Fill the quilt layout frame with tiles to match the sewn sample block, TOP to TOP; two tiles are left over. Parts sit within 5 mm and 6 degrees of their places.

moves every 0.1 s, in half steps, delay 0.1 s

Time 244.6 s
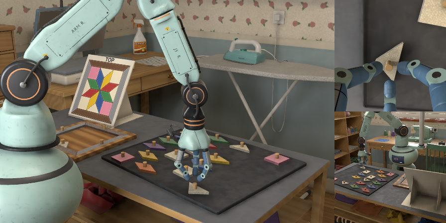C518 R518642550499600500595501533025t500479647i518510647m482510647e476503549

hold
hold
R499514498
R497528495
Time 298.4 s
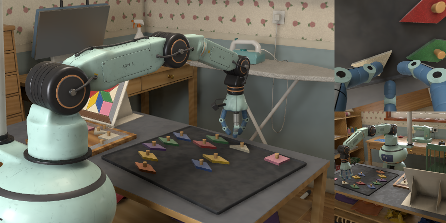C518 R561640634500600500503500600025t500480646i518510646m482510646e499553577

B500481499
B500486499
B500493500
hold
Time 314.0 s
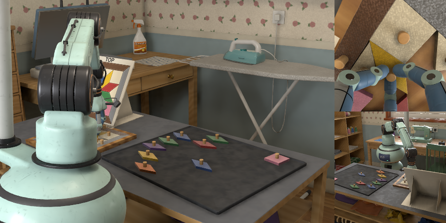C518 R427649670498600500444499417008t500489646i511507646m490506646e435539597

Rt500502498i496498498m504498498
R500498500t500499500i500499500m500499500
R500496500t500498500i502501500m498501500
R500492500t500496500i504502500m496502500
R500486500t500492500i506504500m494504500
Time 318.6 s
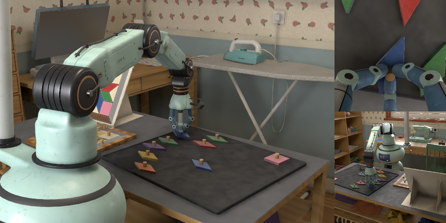C518 R511645662500600500409500458009t500487646i510506647m489506646e478546590

R400472516498528501500
R385484519498532501500
R381490520500534500500
R381494520500534500500m508495496
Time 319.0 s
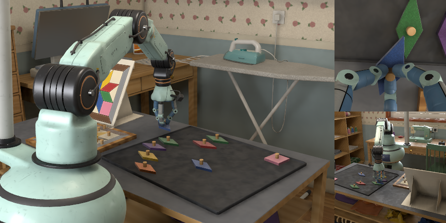C518 R488638666500600500402500480008t500488646i510506646m490506646e464535592

R383494519500534503500
R383498519500534503500
R381502520498534501500
R381504520498534501500
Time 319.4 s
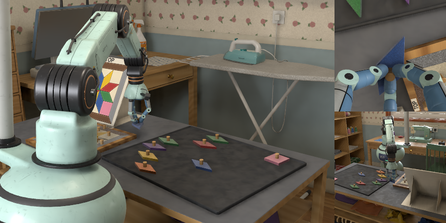C518 R466637670500600500400500502008t500488646i510506646m490506646e454533594

R381506520501534502500
R384506521501534502500
R385508519498534501500
R397510518498530501500
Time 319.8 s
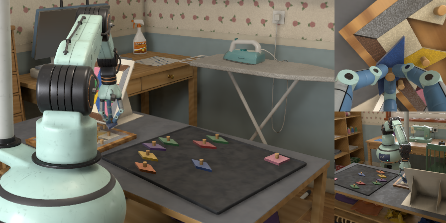C518 R436638675500600500405500531008t500488646i510506646m490506646e437539597

R412510515501524502500
R437506512501518502500
R459502508501512502500
R481502504
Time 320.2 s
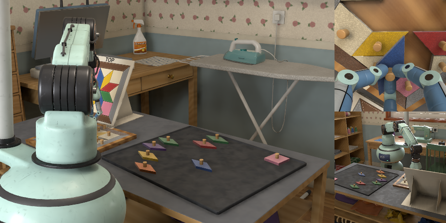C518 R420640678500600500411500546008t500488646i510506646m490506646e430544598

hold
hold
hold
R500502493
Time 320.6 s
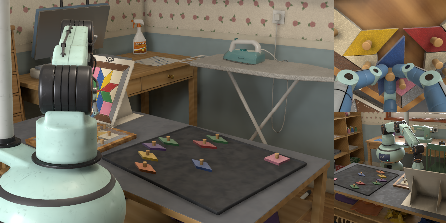C518 R418640678500600500412500548008t500488646i510506646m490506646e429545598

R501506487501498502500
R501512492
R502520496
R500524500
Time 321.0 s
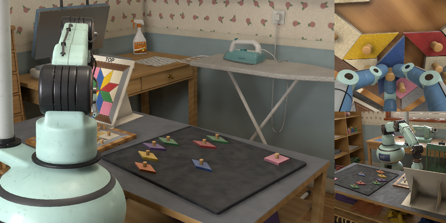C518 R418642676499600501412499547008t500488646i510506646m490506646e429543597

R500522500
R500518500
R500516500
R501514502
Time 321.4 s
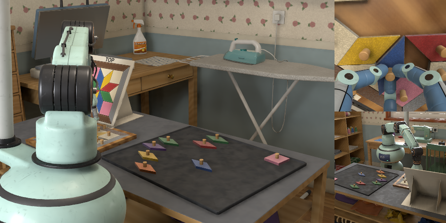C518 R418647676499600501412499547008t500488646i510506646m490506646e429547598

R502510503
R502506506
hold
hold
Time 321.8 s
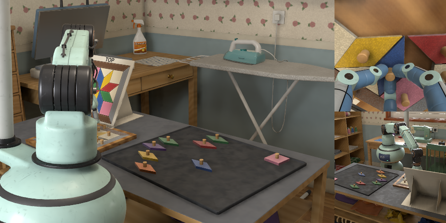C518 R418649677499600501412499547008t500488646i510506646m490506646e429549599

hold
R501500502
R500502503t500503499i494497497m506497497
R500500503t500501500i498499499m502499499
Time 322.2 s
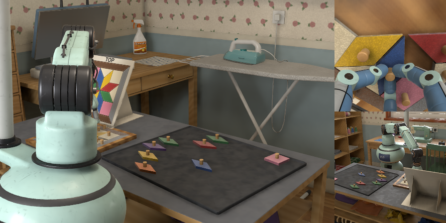C518 R418649677499600501412499547008t500488646i510506646m490506646e429549599

Rt500499500i501501500m499501500
R501498502t500497500i503502500m497502500
R500494500t500495500i504503500m496502500
R500486500t500492500i507504500m493504500
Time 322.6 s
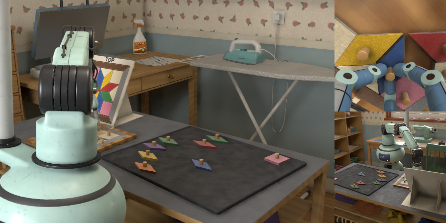C518 R418648678499600501412499547013t500485646i512507647m488507647e429549599

R503478500t500495500i505503500m495503500
R519466496
R543460491500498500500
R577470483499496498500
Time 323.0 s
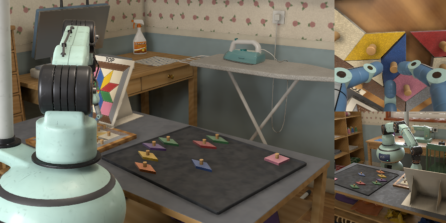C518 R423641677499600501412499547025t500480646i518511647m483510647e432542597

R610484477499496498500
R624490474502494499500
R624492474502494499500
R624494474500494497500
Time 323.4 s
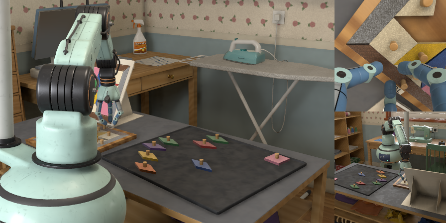C518 R448638672500600502410499543025t500480646i518511647m482510647e446533595

R624496476500494497500
R624496476499494498500
R624498474499494498500
R624500474500494497500
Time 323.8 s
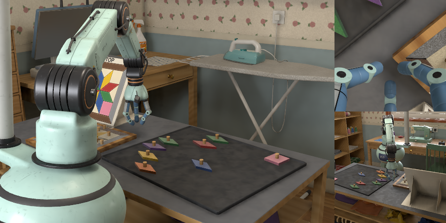C518 R476638666500600502408500539025t500480646i518511647m482510647e460531591

R623500475500496497500
R624502476500496497500
R624506476500494497500
R623508475500494497500
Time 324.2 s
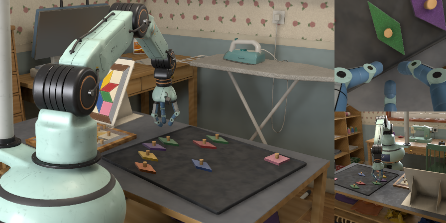C518 R500638661501600502407500536025t500480646i518511647m482510647e470532589

R624508476500494497500
R621510476502494499500
R623510475502494499500
R608510478500496497500
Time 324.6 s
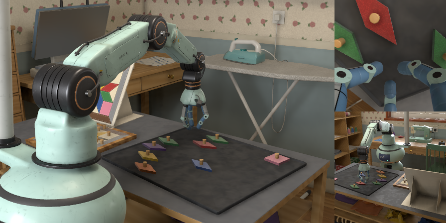C518 R527640656501600503405500531025t500480646i518511647m482510647e483541585

R590508484500496497500
R566506489
R544506493500498497500
R522504496
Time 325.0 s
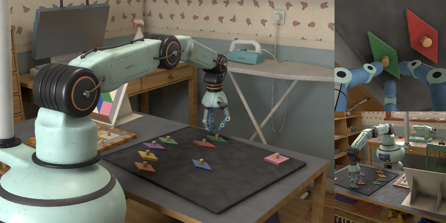C518 R545642652502600503404502528025t500480646i518511647m482510647e494557582

hold
hold
R498500501
hold
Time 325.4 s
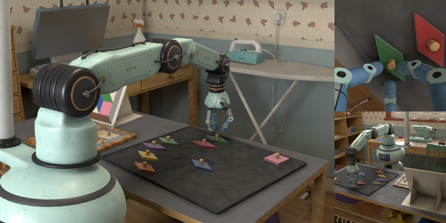C518 R546642652503600503404502528025t500480646i518511647m482510647e494558582

hold
R498514501501500502500
R500528503
R501532502
R500524500t500505500i496497500m504498500
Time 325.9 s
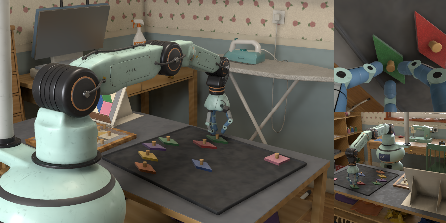C518 R546645652502600503404501528025t500480646i518511647m482510647e494561582

R500516500
R500510500t500505500i496497500m504497500
Rt500505500i495497500m504497500
Rt500501499i498499499m502499499
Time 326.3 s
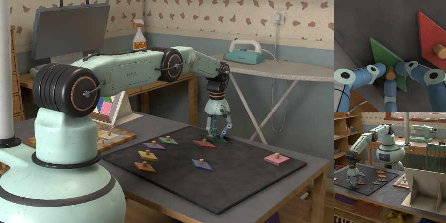C518 R546649652502600503404501528016t500484647i514508647m486508647e494565582

Rt500505498i493496497m507496497
Rt500507497i491495495m509495495
hold
Rt500505498m507496497
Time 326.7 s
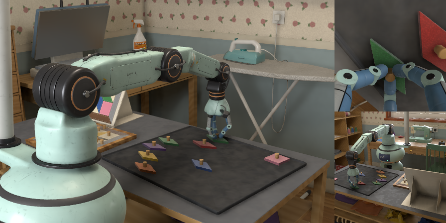C518 R546649652502600504404501528008t500488646i511506646m489506646e494565582

R500498500
R500492500
R498484501
R485468503
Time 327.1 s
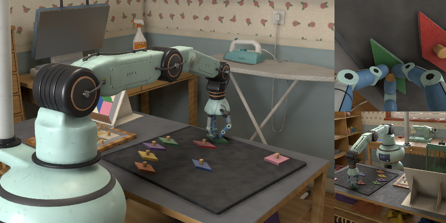C518 R546648652502600504404501528008t500488646i510506646m489506646e494564582

R465454506500502500500
R428458510500504500500
R395472515498506501500
R378484520498506501500
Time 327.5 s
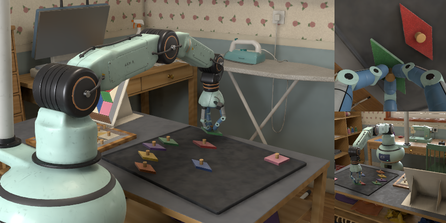C518 R535640654502600504405501530008t500488646i510506646m489506646e487543584

R378490522498506501500
R377494521500508503500
R377494521500508503500
R378496522497506502500
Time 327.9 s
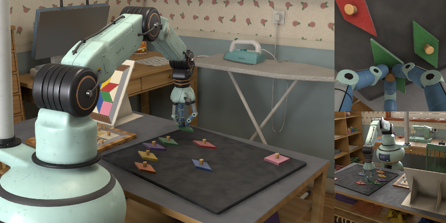C518 R511638658502600503406501535008t500488646i510506646m489506646e477534586

R378496522497506502500
R375498522500508503500
R378498522500508503500
R377502521500506503500
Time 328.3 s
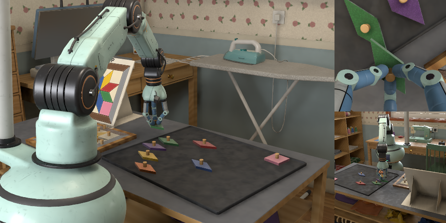C518 R484637663502600502408501540008t500488646i510506646m489506646e463529590

R379504521498506501500
R378504522498506501500
R378504522500506503500
R378504522500506503500
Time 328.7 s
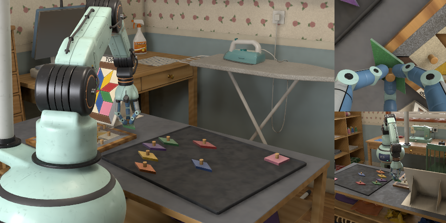C518 R453638669501600501411501545008t500488646i510506646m489506646e446530594

R377506521500508503500i494497497m507496496
R378508522498508501500
R379508524498506501500
R394508521501506502500
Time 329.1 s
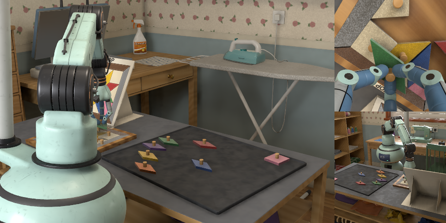C518 R429639673501600500413501549008t500488646i510506646m490506646e435535596

R410506516501504502500
R434504511500502503500
R457504509500502503500
R481502504
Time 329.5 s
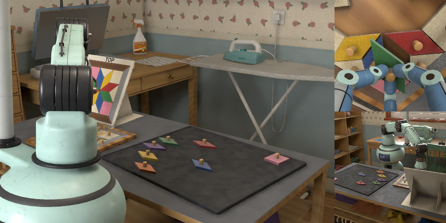C518 R409640676500600500415500552008t500488646i510506646m490506646e424544597

R494500502
R500500500
hold
R500502500
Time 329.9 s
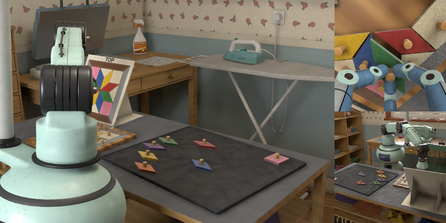C518 R407640677500600500415500553008t500488646i510506646m490506646e423546597

R502512499500500497500
R504524495
R502526496500500497500
R502522499
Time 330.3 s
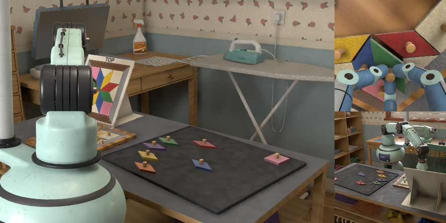C518 R407644676501600500415501553008t500488646i510506646m490506646e423547597

R500518500
R500516500
R501514502
R500510503
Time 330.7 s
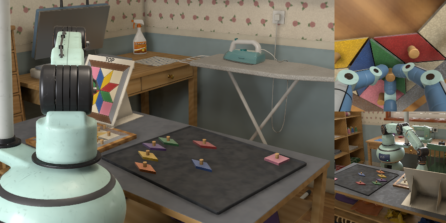C518 R407648676502600500415501553008t500488646i510506646m490506646e423550598

hold
R498502501
hold
hold
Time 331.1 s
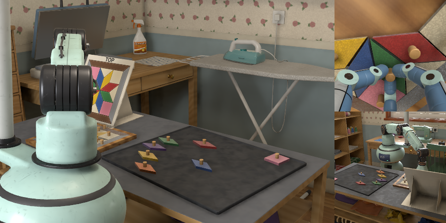C518 R407649677502600500415501553008t500488646i510506646m490506646e422551598

hold
Rt500503499i497498499m504498498
R500498500t500499500i499500500m501500500
R500496500t500498500i502501500m498501500
R500494500t500496500i504502500m496502500
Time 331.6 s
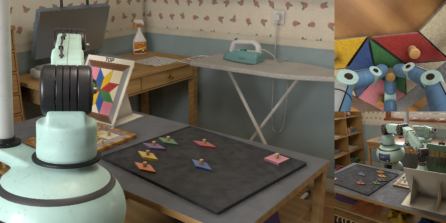C518 R407648677502600500415501553010t500487646i511506646m489507646e422551598

R500488500t500494500i506503500m494503500
R502478499t500494500i505503500
R518466494
R543462488500498500500
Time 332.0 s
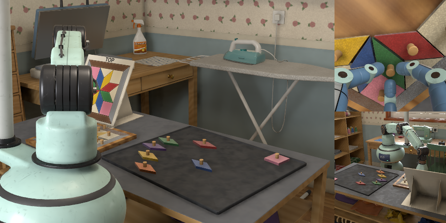C518 R407645676502600500415501552022t500481646i516509646m484509646e423549598

R580470477500496500500t500499501i501501501
R608484468500496500500
R620490464498496501500
R623492462498496501500
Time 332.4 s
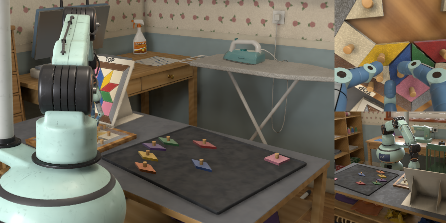C518 R426640671501600501414501550025t500479647i518510647m483510646e432535595

R622494463499496498500
R620494464499494498500
R622496463500494500500
R622498463500496500500
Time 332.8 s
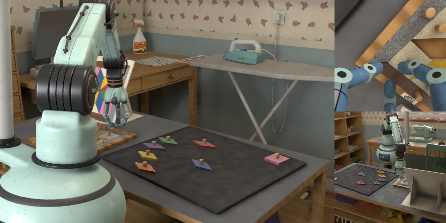C518 R457638662500600501411500546025t500479647i518510647m483510646e450524591

R620500464499496498500
R623502465499496498500
R621504466499496498500
R620506464500494500500
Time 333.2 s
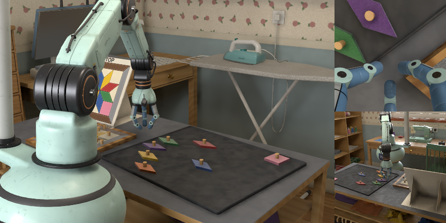C518 R483638654500600500410500543025t500479647i518510647m483510646e464523587

R620506464500494500500
R623508465499496498500
R621510466499496498500
R618510466500496500500
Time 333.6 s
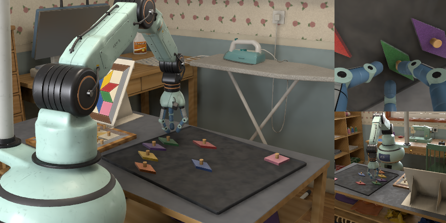C518 R510640646500600500408500540025t500479647i518510647m483510646e478527583

R605510471500496500500
R588508475500496497500
R563508481
R541504488
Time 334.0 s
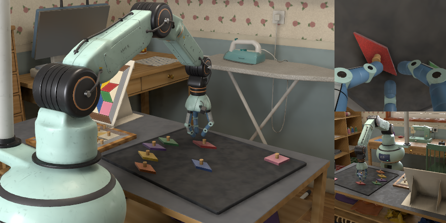C518 R530642641500600500407500537025t500479647i518510647m483510646e488532579

R522502493
R507500500500498500500
hold
hold
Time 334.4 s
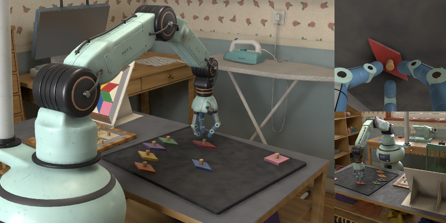C518 R533642640500600500407500537025t500479647i518510647m483510646e490534579

R500512500
R501526502
R501530502
R501524502t500506500i495497500m504498501
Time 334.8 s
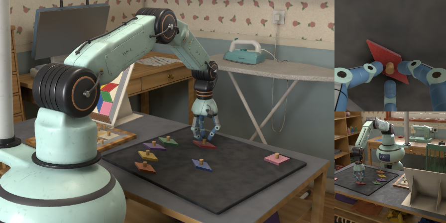C518 R533646640500600500407500537025t500479647i518510647m483510646e490536579

R500514500
R499510498t500506500i495497500m504498500
Rt500502499i498499499
Rt500505498i494496497m507496497
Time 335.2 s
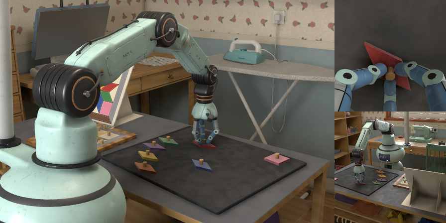C518 R533649640500600500407500537014t500486647i513508647m487508647e491538580

Rt500507496i491495495m510494495
hold
Rt500505498m507496497
hold
